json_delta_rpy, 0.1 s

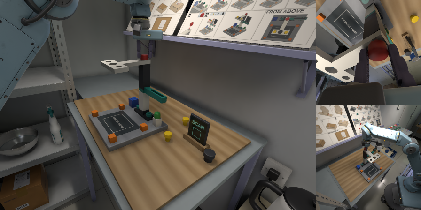R 626 -154 296, -1 0 -100, 43 -90 0, 29. Camera 43 -358 392, 87 19 -44, 24 -97 5

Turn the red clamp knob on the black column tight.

{"arm": {"position": {"x": 2.8, "y": 0.2, "z": 0.0}, "rotation": {"roll": 0.3, "pitch": -0.1, "yaw": -11.4}, "grip": 0.38}}
